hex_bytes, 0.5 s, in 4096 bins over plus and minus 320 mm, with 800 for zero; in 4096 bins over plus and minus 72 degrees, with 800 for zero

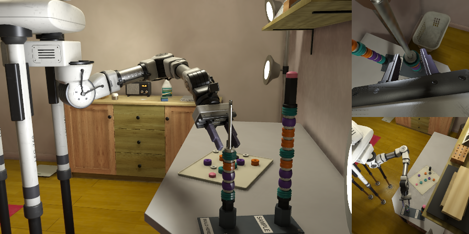R 136 259 861, 31 67 -67, -90 0 -43, 43. Base. Camera 499, 0 21 98, 100 1 0

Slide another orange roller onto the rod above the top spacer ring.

68E72F6848258037DEA35800800800
